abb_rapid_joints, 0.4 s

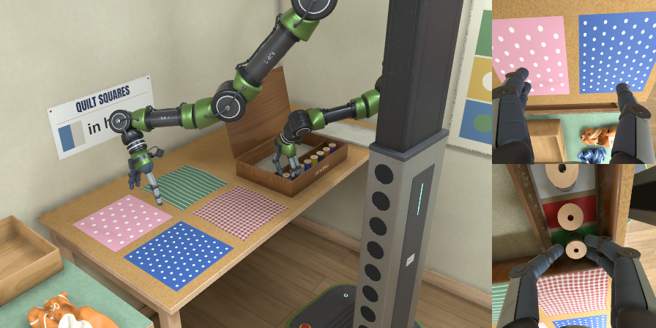R joints -57 -5 86 -34 -61 -114, 326 68 66, -4 0 -100, -100 -5 4, 32, tips 0 -25 146, 12 24 147, -12 25 147. L joints 41 32 52 -27 -114 -45, 443 594 167, 0 0 -100, -100 0 0, 126, tips 0 75 145, 12 -74 147, -12 -74 147. Torso joints 839. Base. Camera -760 1213 965, 66 -58 -48, -67 -74 -4
T_ROB_R: MoveAbsJ [-57.2,-4.9,85.9,-34.3,-61.1,-114.2], vmax, fine, tool0;
T_ROB_R: g_MoveTo 32.0;
T_ROB_R: Set_thumb [0.0,-24.8,145.8];
T_ROB_R: Set_index [11.5,23.8,146.7];
T_ROB_R: Set_middle [-11.5,24.8,146.9];
T_ROB_L: MoveAbsJ [40.8,32.4,51.7,-27.3,-114.0,-45.3], vmax, fine, tool0;
T_ROB_L: g_MoveTo 126.1;
T_ROB_L: Set_thumb [0.0,75.2,145.4];
T_ROB_L: Set_index [11.5,-74.1,146.5];
T_ROB_L: Set_middle [-11.5,-74.1,146.5];
Set_torso [838.9];
Set_base [0.0,0.0,0.0];

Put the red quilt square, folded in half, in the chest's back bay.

T_ROB_R: MoveAbsJ [-57.4,-5.7,89.9,-33.7,-63.9,-116.0], vmax, fine, tool0;
T_ROB_R: g_MoveTo 32.4;
T_ROB_R: Set_thumb [0.0,-25.3,145.7];
T_ROB_R: Set_index [11.5,24.0,146.7];
T_ROB_R: Set_middle [-11.5,25.3,146.9];
